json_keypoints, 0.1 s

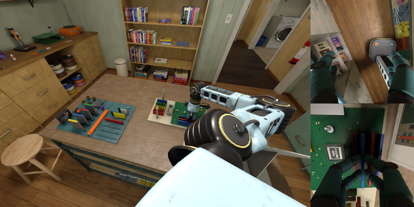R 194 -597 61, -2 5 -100, -34 94 6, 0, tips 19 -7 130, 19 9 130, -19 9 131, -19 -7 130. L 299 358 232, 0 0 -100, 0 -100 0, 112, tips 19 66 131, 19 -66 131, -19 -66 131, -19 66 131. Base. Head -55 44. Camera 98 -67 659, 41 -59 -70, -82 -57 0
{"right": {"points": [196.5, -602.6, 180.6, 197.0, -605.9, 60.2, 190.2, -587.1, 61.3], "thumb": [18.5, -6.5, 130.1], "index": [18.6, 9.3, 130.4], "middle": [-18.6, 8.9, 130.7], "ring": [-18.6, -7.0, 130.4]}, "left": {"points": [298.7, 357.5, 351.6, 299.1, 291.8, 231.6, 299.1, 423.5, 231.7], "thumb": [18.6, 66.1, 131.0], "index": [18.6, -66.1, 131.0], "middle": [-18.6, -66.1, 131.0], "ring": [-18.6, 66.1, 131.0]}, "base": [0.0, 0.0, 0.000], "head": [-0.958, 0.769]}

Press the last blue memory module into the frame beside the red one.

{"right": {"points": [196.2, -601.7, 171.6, 196.5, -604.9, 51.3, 189.7, -586.1, 52.4], "thumb": [18.5, 12.5, 119.1], "index": [18.6, -21.9, 110.0], "middle": [-18.6, -23.2, 109.2], "ring": [-18.6, 23.1, 110.1]}, "left": {"points": [298.6, 357.5, 351.6, 299.0, 291.7, 231.6, 299.0, 423.4, 231.7]}}
